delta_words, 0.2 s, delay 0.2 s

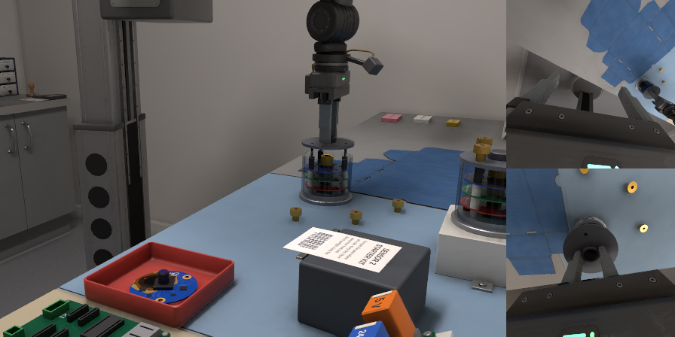R 145 183 935, 0 100 0, -42 0 -91, 31. L 355 -118 1329, 0 100 0, -18 0 -98, 110. Base. Camera 1130, 0 26 97, 100 -1 0

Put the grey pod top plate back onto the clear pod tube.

R down 11 tipaway 0 close 6 L right 0 B500500500
